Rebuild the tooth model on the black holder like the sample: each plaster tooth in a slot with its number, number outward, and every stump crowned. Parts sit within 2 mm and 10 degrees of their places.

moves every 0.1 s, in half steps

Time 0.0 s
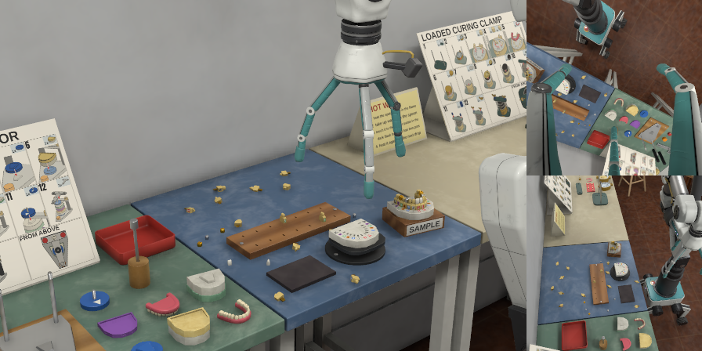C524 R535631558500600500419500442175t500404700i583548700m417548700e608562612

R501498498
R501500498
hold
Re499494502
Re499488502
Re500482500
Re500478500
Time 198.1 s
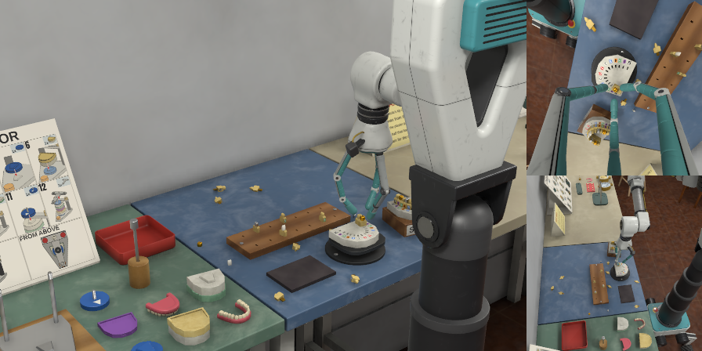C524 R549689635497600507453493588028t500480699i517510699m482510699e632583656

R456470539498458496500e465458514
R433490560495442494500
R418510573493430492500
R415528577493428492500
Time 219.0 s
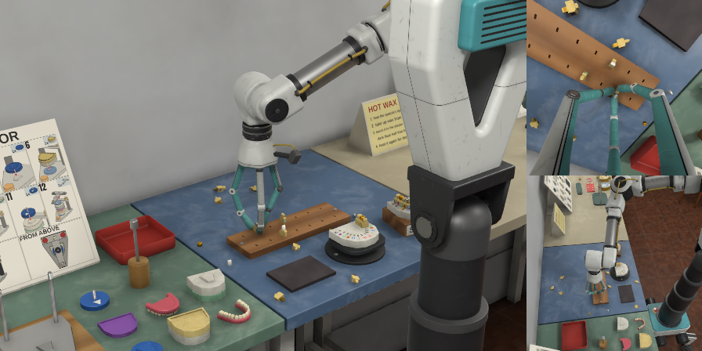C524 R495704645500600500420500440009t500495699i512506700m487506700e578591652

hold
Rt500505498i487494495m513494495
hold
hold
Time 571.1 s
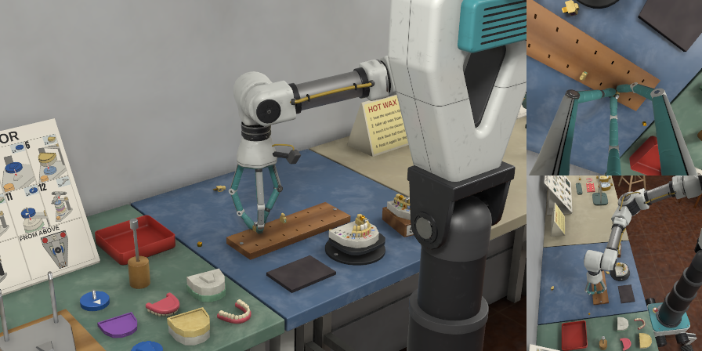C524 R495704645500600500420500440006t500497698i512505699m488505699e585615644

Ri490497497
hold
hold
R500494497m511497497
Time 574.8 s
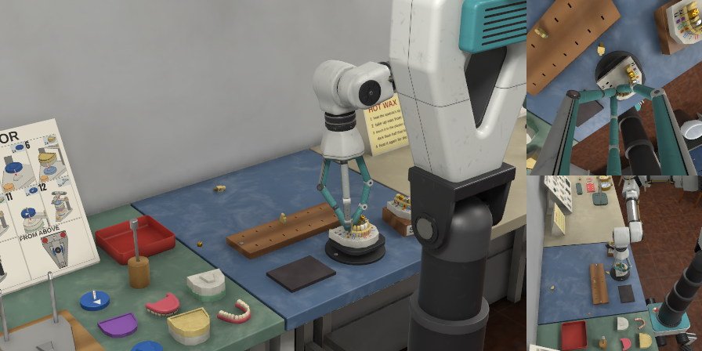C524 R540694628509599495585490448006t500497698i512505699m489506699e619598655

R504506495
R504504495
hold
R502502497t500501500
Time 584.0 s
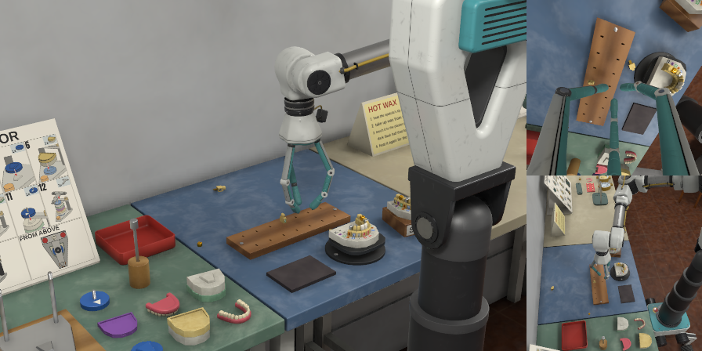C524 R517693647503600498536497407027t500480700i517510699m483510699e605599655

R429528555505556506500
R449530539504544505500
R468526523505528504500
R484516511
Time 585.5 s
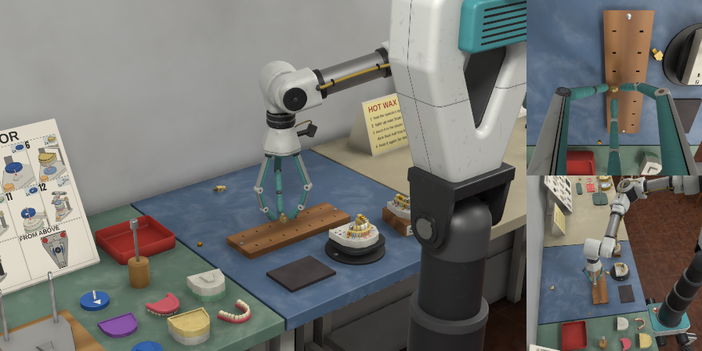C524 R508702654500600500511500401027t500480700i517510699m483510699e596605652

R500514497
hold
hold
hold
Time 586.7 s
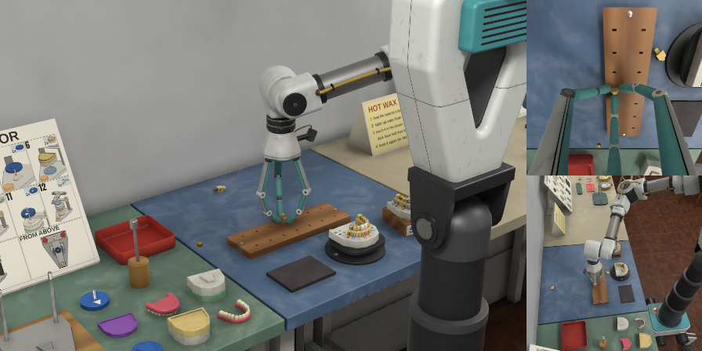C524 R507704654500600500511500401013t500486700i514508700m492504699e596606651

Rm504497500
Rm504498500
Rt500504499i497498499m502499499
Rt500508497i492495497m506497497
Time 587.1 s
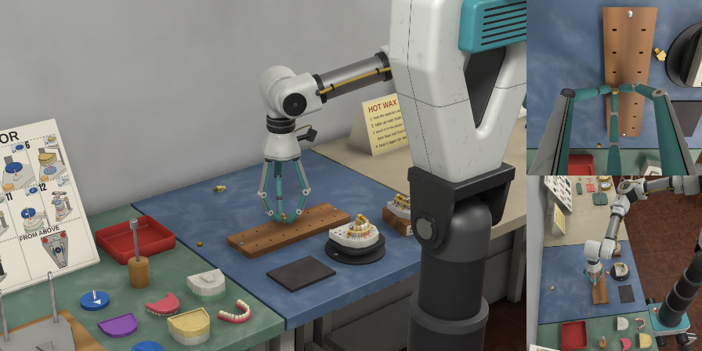C524 R507704654500600500511500401010t500487700i514508699m496502699e596606651

Rt500506498i494497498m504498498
hold
Ri494495498m504497498
Rt500506498i493495497m505497497
hold
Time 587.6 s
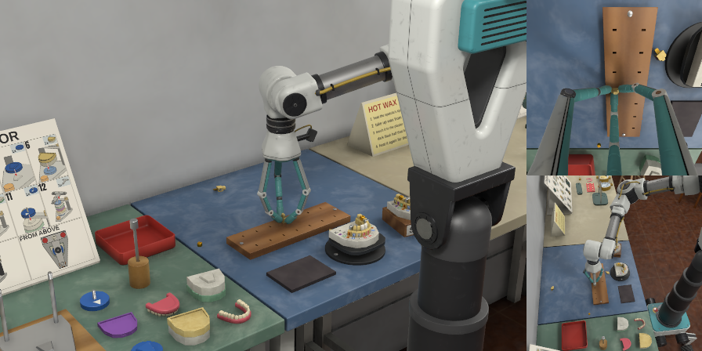C524 R507704654500600500512500401008t500488699i513508699m496502699e596606651

Ri493495497m505497498
hold
R500494497i493494497
R500490497t500507498m506496498
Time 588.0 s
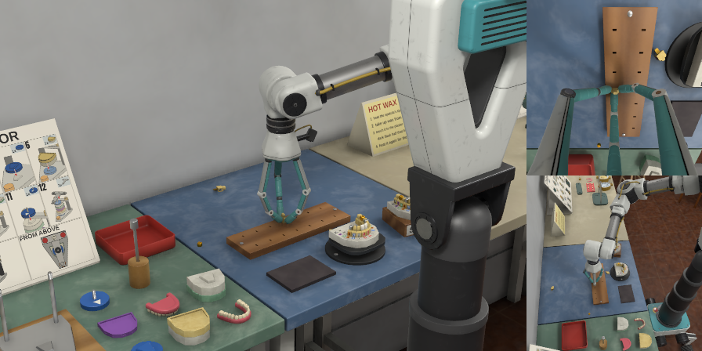C524 R507704654500600500512500401008t500488699i513508699m496502698e596606651

R500482497
R501474496500502500500i492494497
R510466490500512500500
R520460483498526499500m506496497
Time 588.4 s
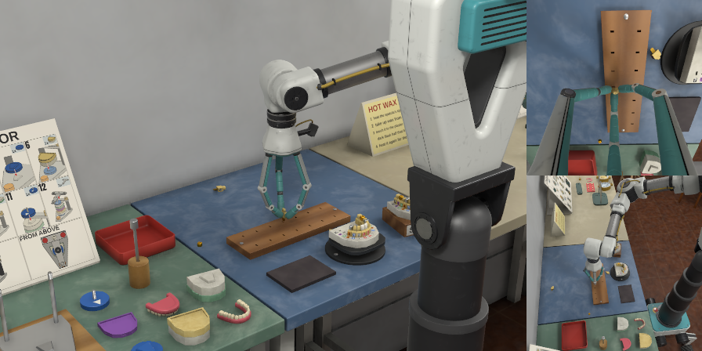C524 R508700654500600500508500400008t500488699i513508699m497502699e597605652

R540458467500550497500i492493497
R555460453498570496500t500508498i491493497
R571464441498586496500
R579466434499592494500t500508497i490493496m507496497e573506499
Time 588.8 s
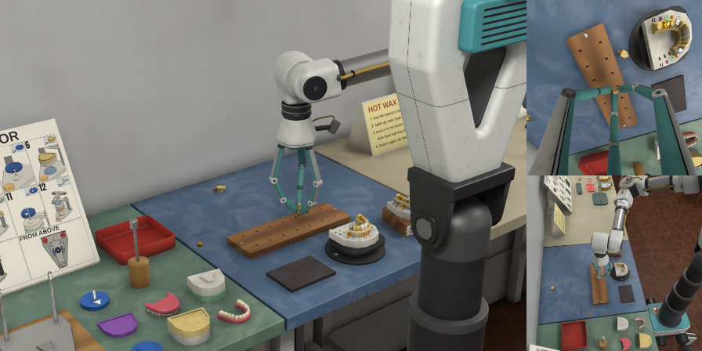C524 R517694646501600499469499405007t500488699i513508699m497502698e605605652

R583470432499596494500e575508496
R581472431499598494500i490492496e572508494
R580478433500596493500
R577482437500592493500
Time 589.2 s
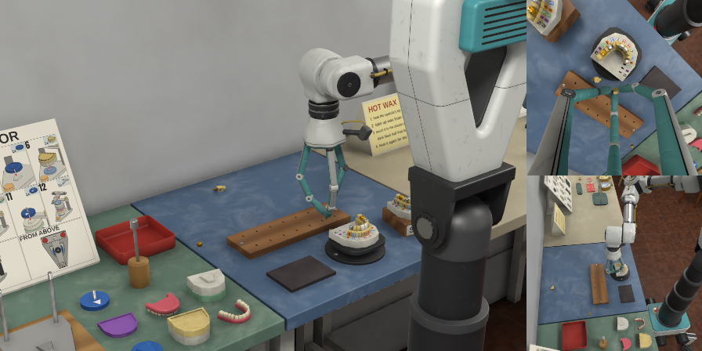C524 R531690635503600498424501435007t500488699i513508699m497502698e617607651

R561494448500578493500
R547506460499560494500
R526510475500536497500
R511506488500518497500
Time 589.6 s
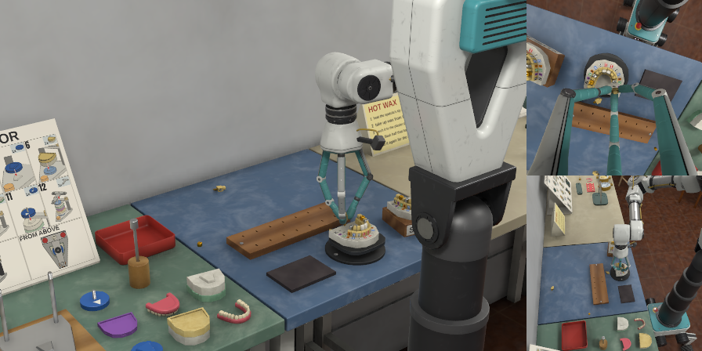C524 R538691629504600496407503462007t500488699i513508699m497502698e624609649

hold
R500498497
hold
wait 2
R502506497500500503500
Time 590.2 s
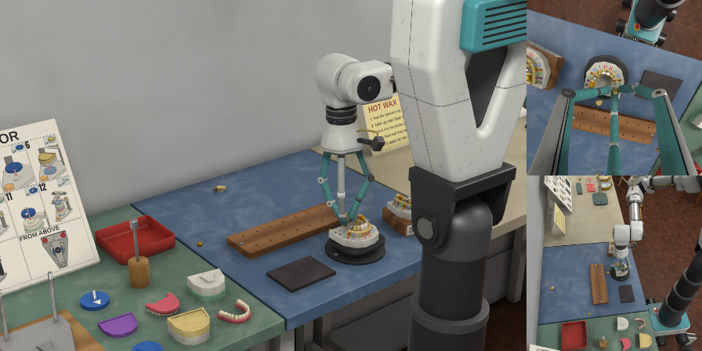C524 R539691629505600496407503464007t500488699i513508699m497502698e624610649

R505514496499498504500
R505518496
R502514497498498503500
R501510496499500502500
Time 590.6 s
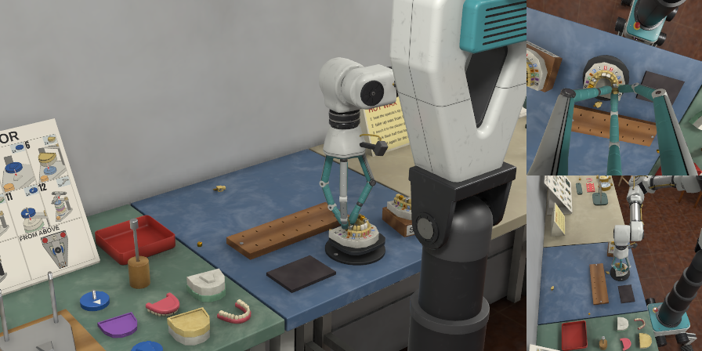C524 R539693629503600495407501463007t500488699i513508699m497502698e626610648

R504506495
R504504495
R502502494
R501502496
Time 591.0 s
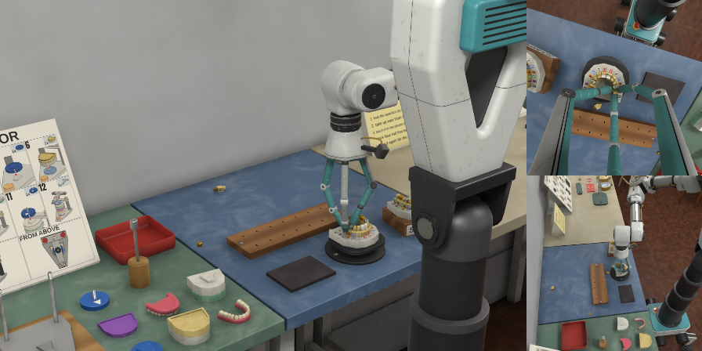C524 R540695628503600495407501463007t500488699i513508699m497502698e627611648

R500502497
hold
R500500497
Rt500507498i490491496m506496497
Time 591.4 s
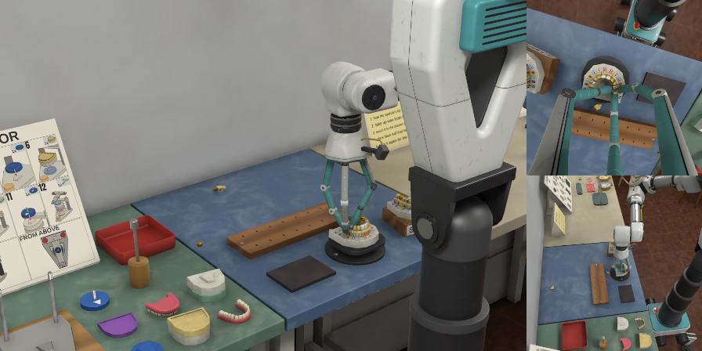C524 R540695628503600495407501463007t500488699i513508699m497502698e627611648

hold
hold
R500500497
R500502497
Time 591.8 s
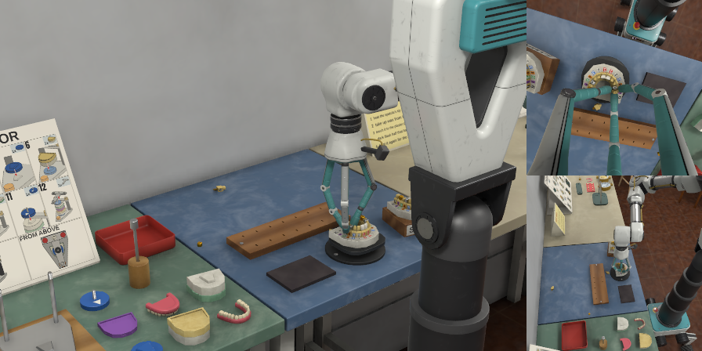C524 R540695628503600495407501463007t500488699i513507699m497502698e627611648

R500504497
R500504497
R500504497
R500504497
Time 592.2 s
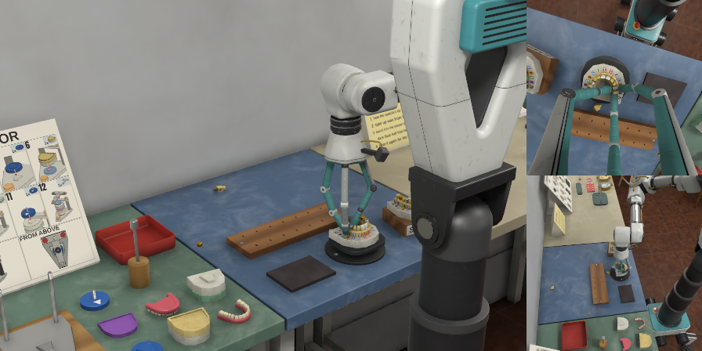C524 R540696628503600495407501463007t500488699i513507699m497502698e627612647

R500504497
hold
hold
hold
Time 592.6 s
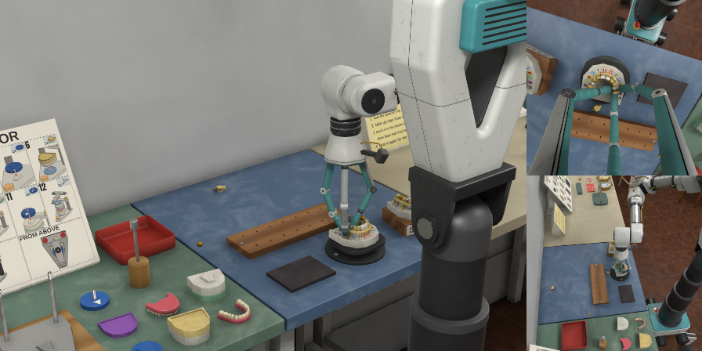C524 R540697628503600495407501463007t500488699i513507699m497502698e627612647

Rt500506498i492493496m504497498
Rt500502499i497498499m501499499
Rt500499500i501500500m499500500
Rt500499500i501501500m499501500
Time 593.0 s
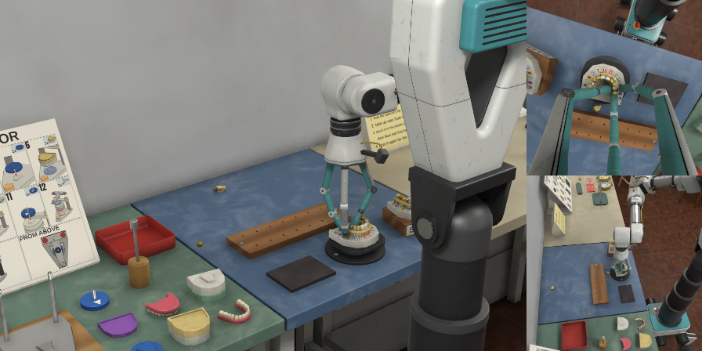C524 R540697628503600495407501463010t500487699i514508699m496502698e627612647

Rt500498500i502501500m499501500
Rt500498500i502501500m498501500
Rt500495500i505502500m494504500
Rm489506501
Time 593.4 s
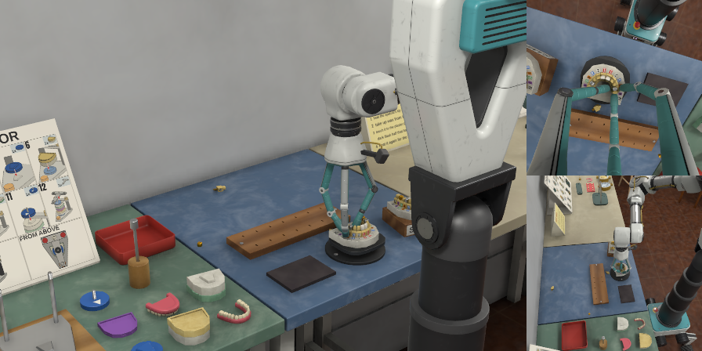C524 R540697628503600495407501463019t500482699i518510699m491505698e627612647

Rt500497500i502501500m490506501
Ri499499500
hold
Rm497501500
hold
Rm498501501
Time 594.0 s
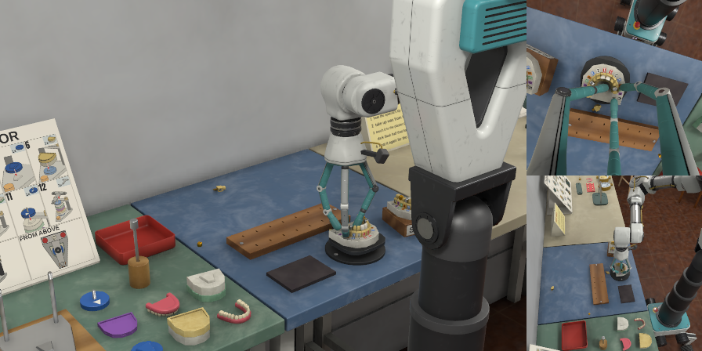C524 R540697628503600495407501463027t500480699i517510699m483510699e627612647

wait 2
R500490497t500501500i499500500m501500500
R500478497t500505498i494497498m506497498
R500464497t500508498i490494497m511494497
R498454499t500507498i491495497m509495497
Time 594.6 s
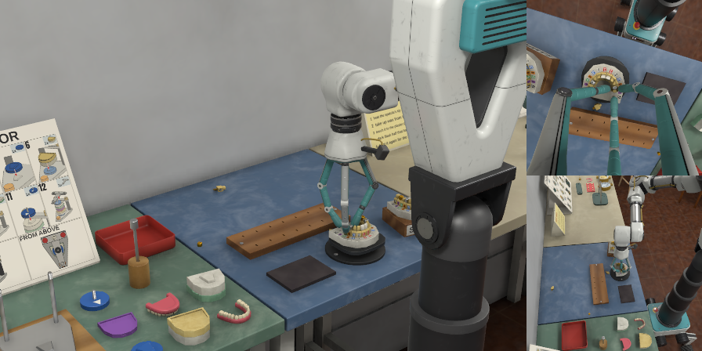C524 R540694628503600495407501463014t500486698i512507697m489506698e627611648

R496458509503508502500t500497502i504502502m496502502
R493472522508518503500i507504503
R488500543511530506500
R482526561514542511500
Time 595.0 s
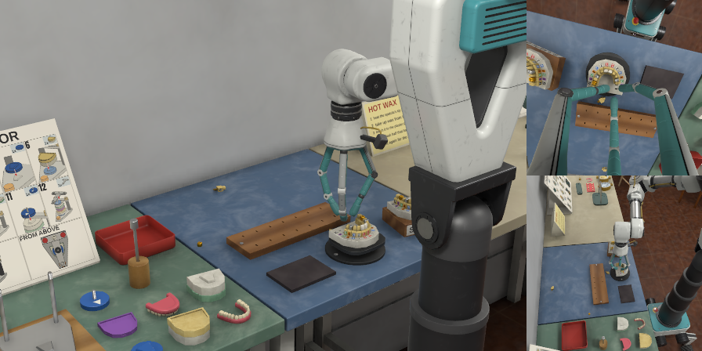C524 R539690632501600498404500471021t500483700i515508699m485508699e628609648

R479546572516548512500
R481556573516548515500
R484554555513538512500
R490548537510526510500
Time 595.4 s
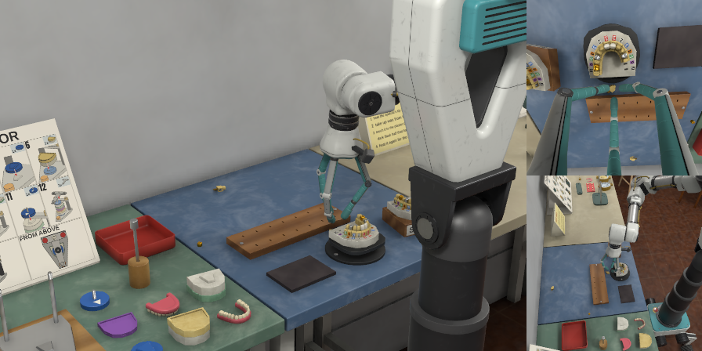C524 R535698644495600507400495496021t500483700i515509699m485508700e629613646

R494532518
hold
R500504500502502501500
R500500497
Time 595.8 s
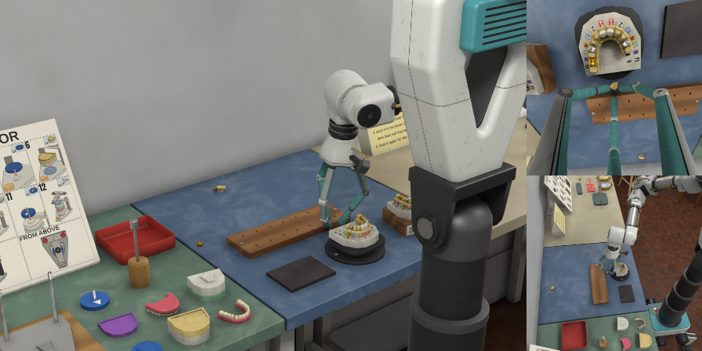C524 R534702647493599509400493502021t500483700i515509699m485508699e629615645

hold
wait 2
R500500497t500502500i499499500m502499500
R500504497t500506498i493496498m507496498
R501510496t500502500i499499500m502499500
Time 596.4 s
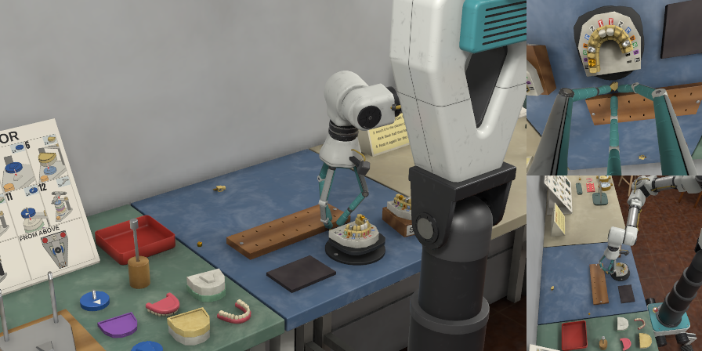C524 R534703647493599509400493502012t500487699i511506698m489506698e629616644

R501514496t500502499i498499499m502499499
R501518496t500499501i501501501m498501501e503500500
R501518496
R500516497i501501501
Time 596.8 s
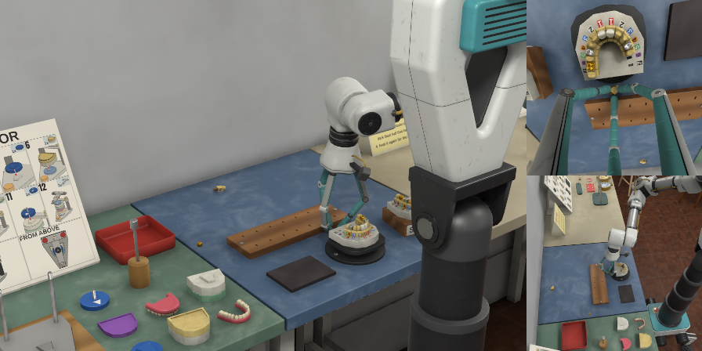C524 R535706647493599509400493502015t500486700i512507699m488507699e629616644

R500512497
R500508497
R501504498
R508504503m498502501
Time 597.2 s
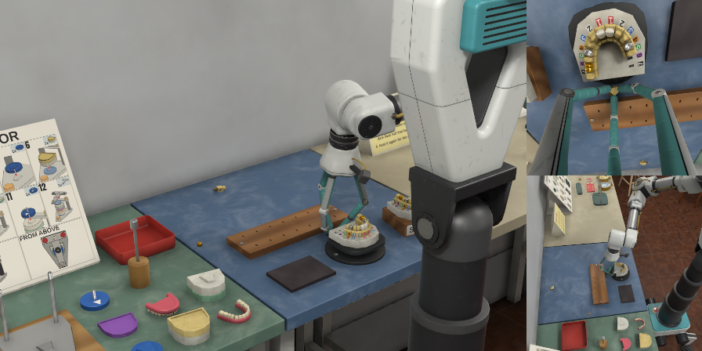C524 R535707647493599510400492502014t500486700i512507699m490506698e629617644

R514502508m497502501
R525502514m496502502
R531500518
R537500520i499499500m496502502
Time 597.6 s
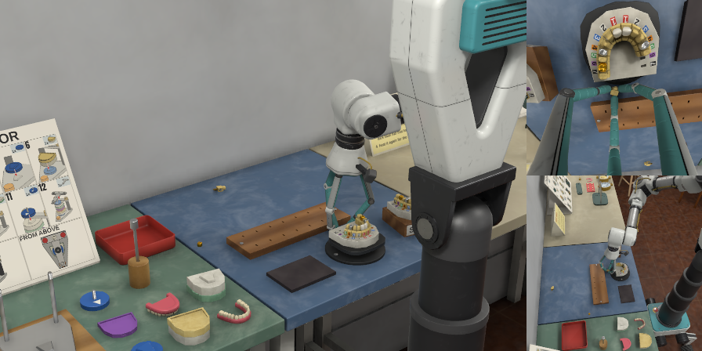C524 R539708649493599509400493502015t500486700i513508700m489507699e632615644

R537498520
R540498520m496501501
R537498517
R533498512
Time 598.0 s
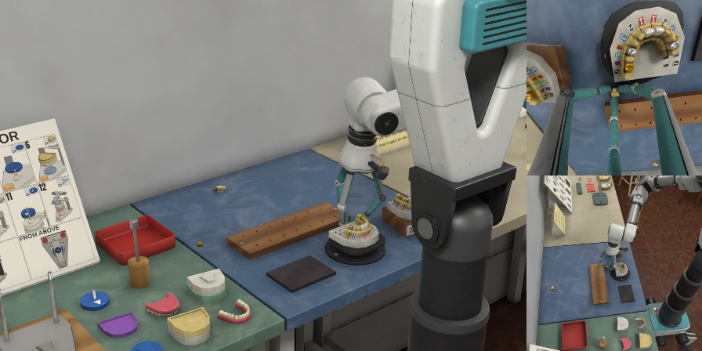C524 R545708653493599509400493502017t500486700i512507700m485508701e638613643

R528498506m500500499
R519496502m502499499
Rt500497500i502501500m500500499
Rt500494500i505503500m497502500
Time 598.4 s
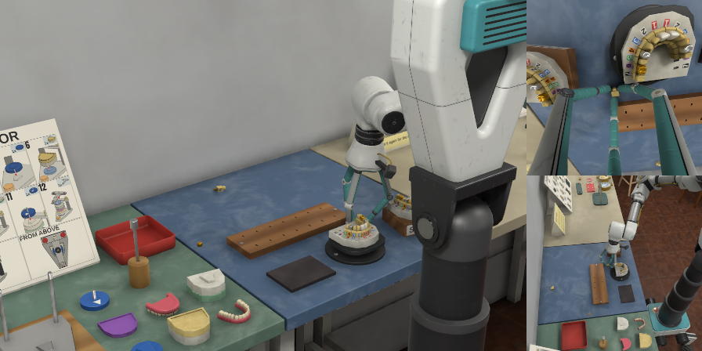C524 R548708653493599509400493502019t500484700i513508700m485508699e641611643

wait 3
Ri501500500
hold
R500492497
R500486497
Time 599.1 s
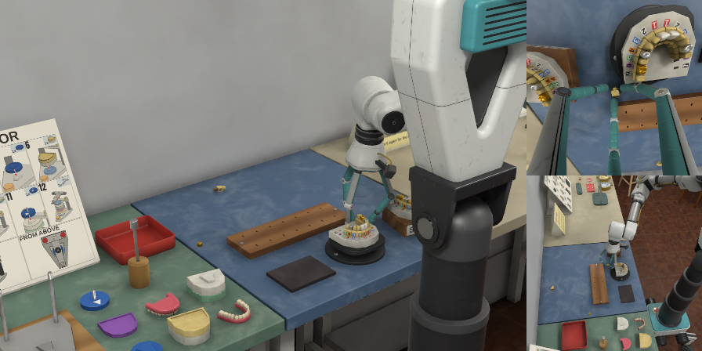C524 R548707653493599509400493502027t500480700i517510699m483510700e641611643

R500480497
R500478497
R500476497
R500478497
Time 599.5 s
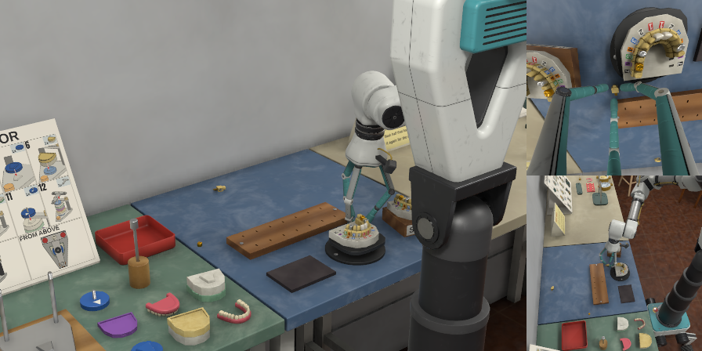C524 R548704653493599510400493502027t500480700i517510699m483510700e642610643

R500484497
hold
hold
hold
hold
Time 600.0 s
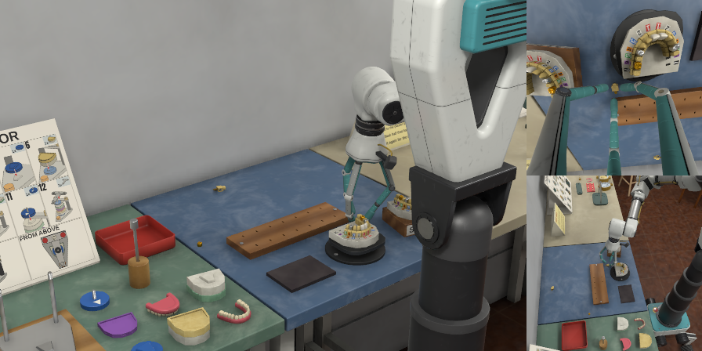C524 R548703653493599509400493502027t500480700i517510699m483510700e642610644

R497492500497516500500
R496486505494534498500
R493486510488556496500e482500507
R493490512485570494500
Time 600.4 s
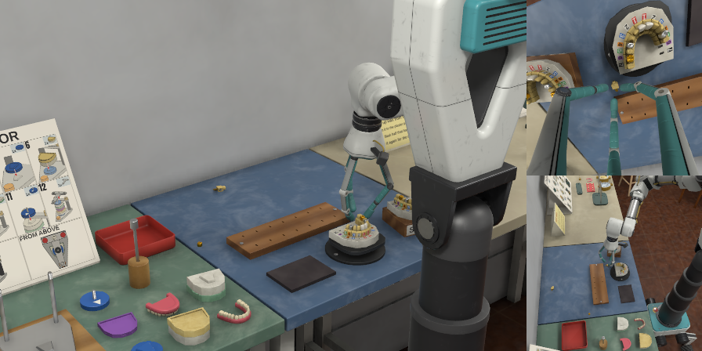C524 R548701654495600506403494523027t500480700i517510699m483510700e641610644

R493498512485570494500
R493504510488562493500
R495506504492540494500
hold
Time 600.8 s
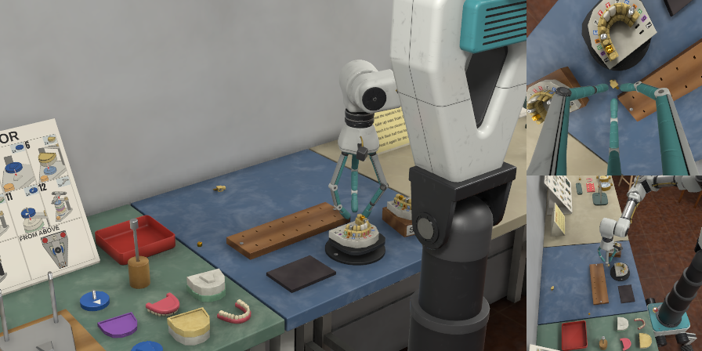C524 R547702656500600500415500553027t500480700i517510699m483510700e637612645

hold
hold
hold
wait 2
R501510498502498501500
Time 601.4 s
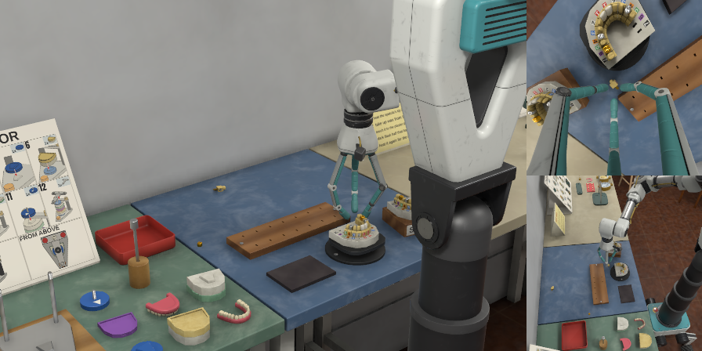C524 R547702656500600500416500554027t500480700i517510699m483510700e636612645

R501520498502494501500
R502528497500494500500
R501526496500494500500
R500522497500496500500
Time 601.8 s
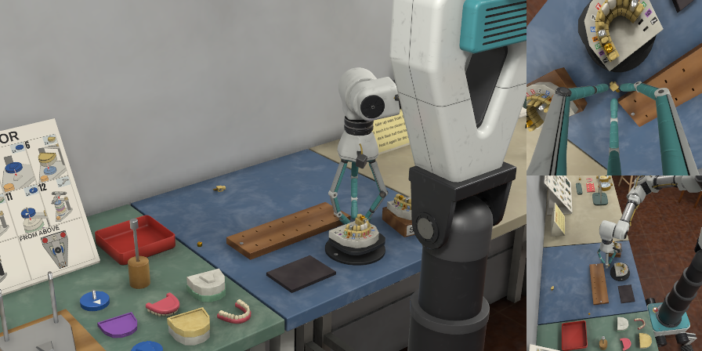C524 R547707656500600500414500551027t500480700i517510699m483510700e636613644

R500514497
R500508497
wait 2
R500498497
Rt500505500i496498500m505498500
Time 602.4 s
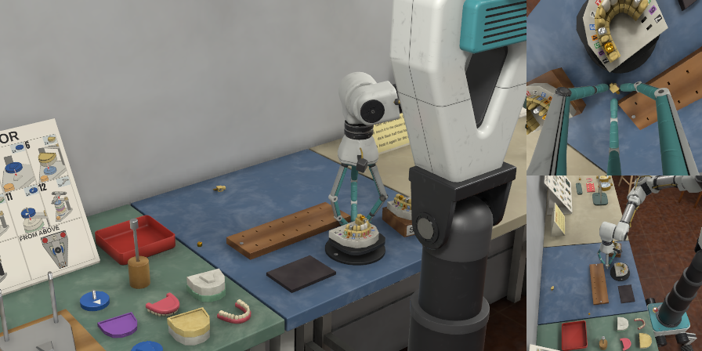C524 R547708656500600500414500551027t500480700i517510699m483510700e635614643

hold
Rt500505500i496497500m505497500
Rt500501500i500499500m505497500
Rm505497500
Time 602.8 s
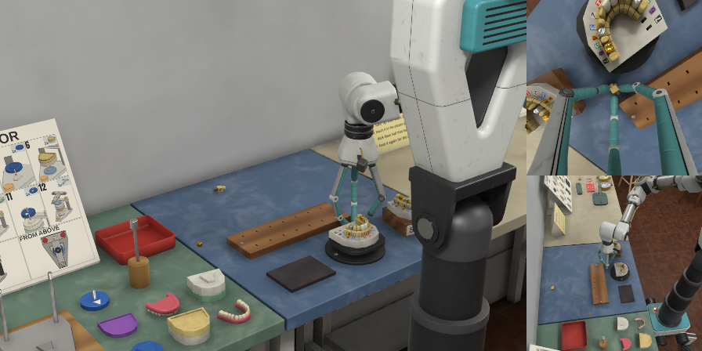C524 R547708656500600500414500551018t500484700i514509700m489507700e635614643

Rm505497500
Rm505497500
Rm505497500
Rt500503499i498498499m502499499
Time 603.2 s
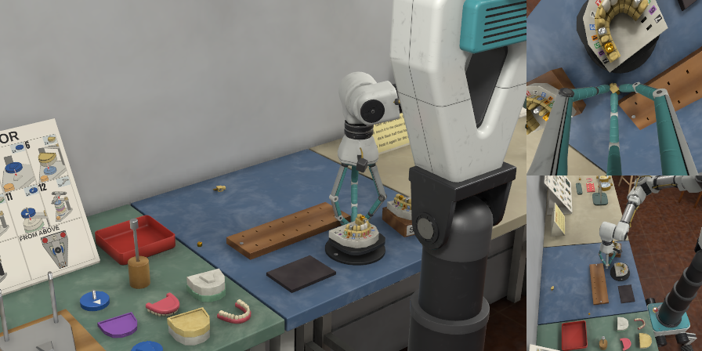C524 R547708656500600500414500551014t500484700i515509700m495503700e635614643

Rt500505498i495497498m502499498
Rt500504499
Ri496497499
Rm502498499
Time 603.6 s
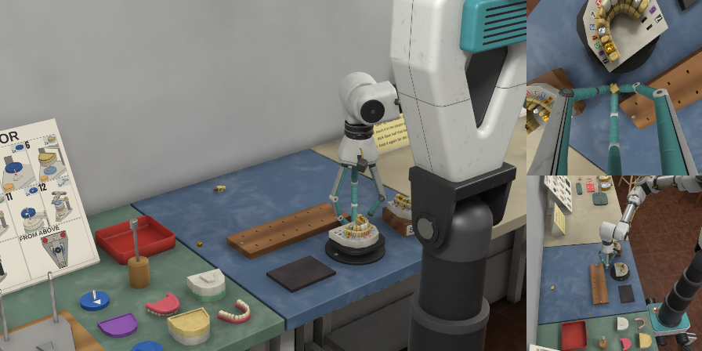C524 R547709656500600500414500551012t500485700i514509699m495503699e635614643

hold
hold
R506498502500504500500
R512498507500510500500
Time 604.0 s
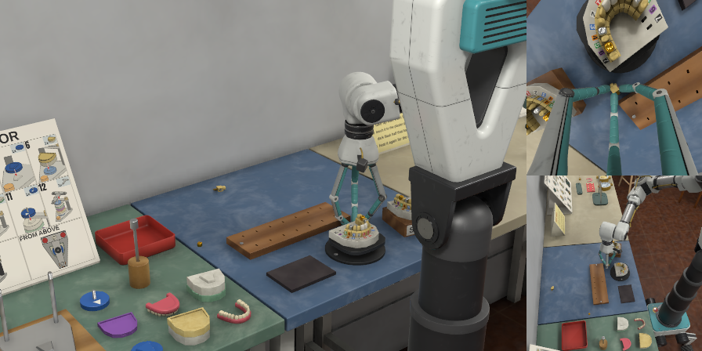C524 R548708656500600500414500551012t500485700i514509700m495503699e636614643

R520498513500518500500
R526498515500524500500
R530498517500528500500
R530498517500530500500
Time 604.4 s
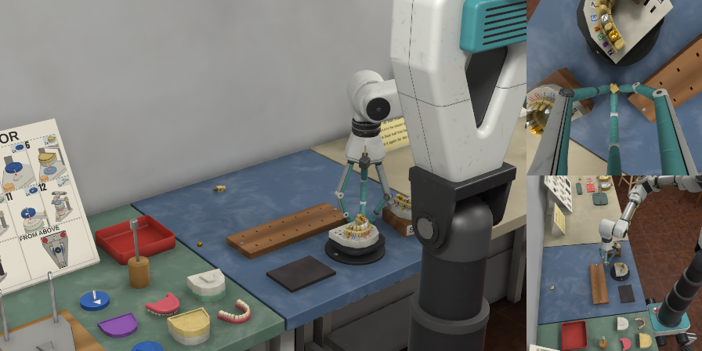C524 R552708659500600499422500562012t500485700i514509700m495503699e639613643

R530498520501530498500
R530498520501528498500i497496499m502499500
R525498516501526498500
R522498511500520500500
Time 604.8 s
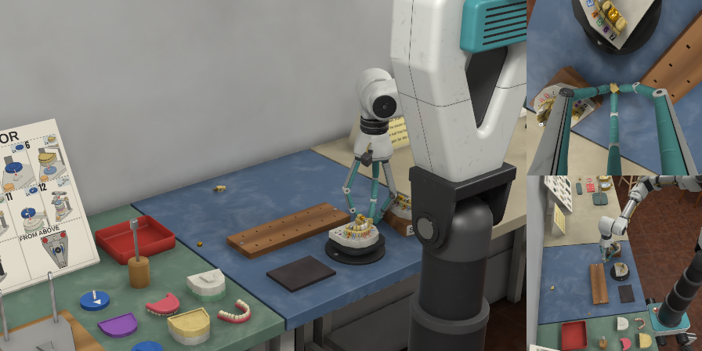C524 R557708662500600500433500574013t500485700i515509700m495503699e642612642

R514498505500514500500
R508498503t500503499i497498499m501500499
Rt500501500i499499500m501500500
Rt500499500i501500500m499500500
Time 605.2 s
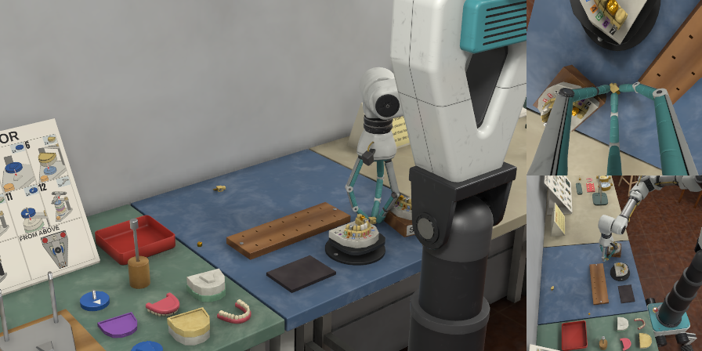C524 R558708663500600500436500577013t500485700i515509700m495504699e644612641

Rt500498500i501501500m499500500
Rt500498500i502501500m498501500
Rt500498500i503502500m497502500
Rt500495500i505503500m494504500
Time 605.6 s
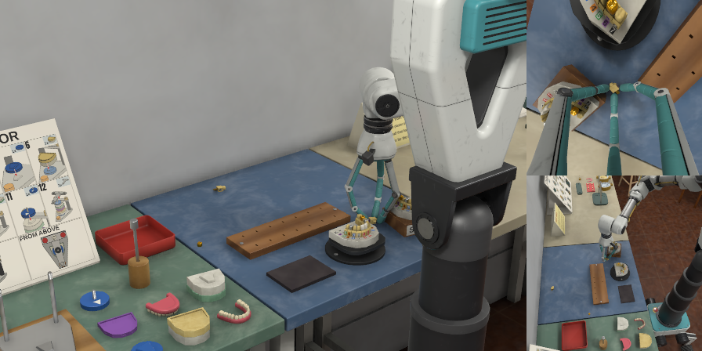C524 R558708663500600500436500577019t500482700i517510699m492505699e644612641

Rt500495500i505503500m490506500
Ri504502500m492504500
Rt500500499
Rt500502500i499500500
Rt500502499i498499499m502499499
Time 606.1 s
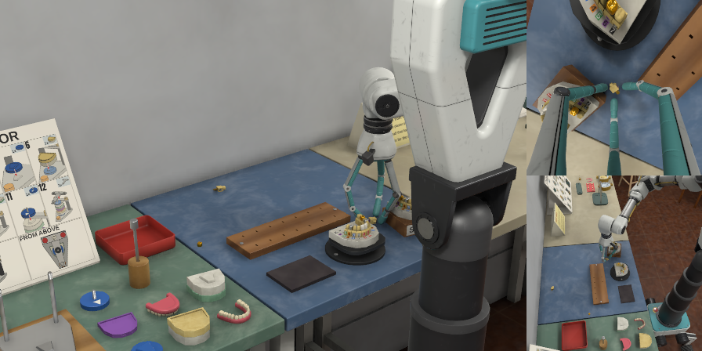C524 R558709663500600500436500577029t500480699i520512699m483509699e644612641

Rt500503499i497498499m503498499
Ri497498499
Rt500501500i498499500m502499500
Rt500499501i499499501m497502501
Rt500500501i499499500m501500500
R500486497503496500500t500499500i501500500m498501500
R498464496504492498500t500499500i500500501m498501500
